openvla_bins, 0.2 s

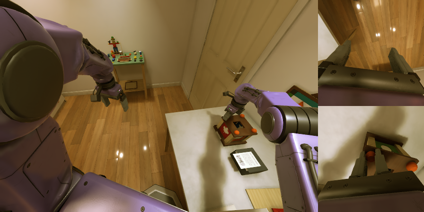R 443 72 693, 0 68 74, 84 -41 37, 23. L -210 -1 523, 0 68 74, -95 -22 20, 94. Base. Camera 713, 0 -68 -74

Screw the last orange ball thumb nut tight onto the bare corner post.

128 129 128 128 128 129 37 128 128 128 128 128 128 255 128 128 128
